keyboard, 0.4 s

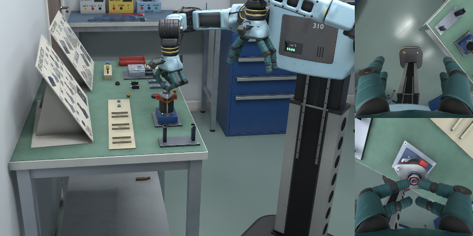R -14 548 1513, 3 100 2, -67 0 74, 11, tips 19 -13 110, 19 14 109, -19 10 108, -19 -10 108. L 229 384 1310, 0 100 0, -80 0 60, 112, tips 19 66 131, 19 -66 131, -19 -66 131, -19 66 131. Base. Camera 657, 1 40 92, 100 -2 0

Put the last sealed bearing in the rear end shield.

R> f2 x11
